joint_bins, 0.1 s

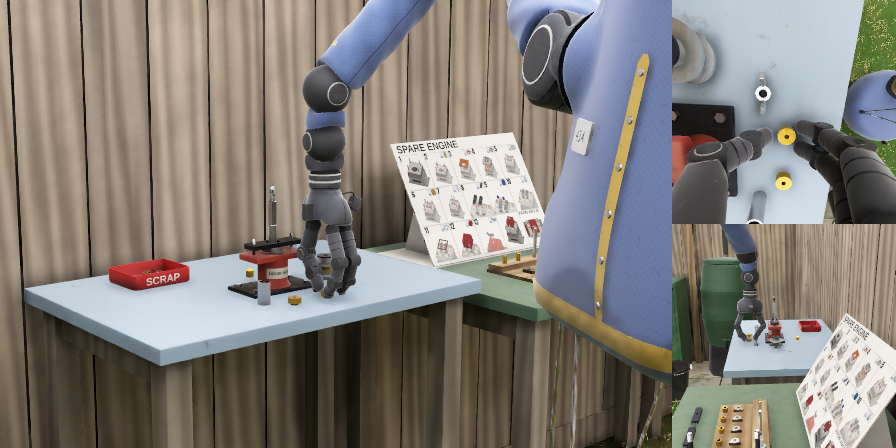R joints 14 121 -59 121 -40 9 -12, 309 -751 828, -1 3 -100, -44 90 4, 27, tips 0 -26 177, 15 24 178, -15 24 178. Torso joints 647. Base. Camera 773 1176 1322, -24 -95 -19, -97 24 1

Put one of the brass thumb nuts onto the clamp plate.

128 128 128 128 128 127 128 46 128 128 128 128 128 128 128 128 128 128 128 128 128
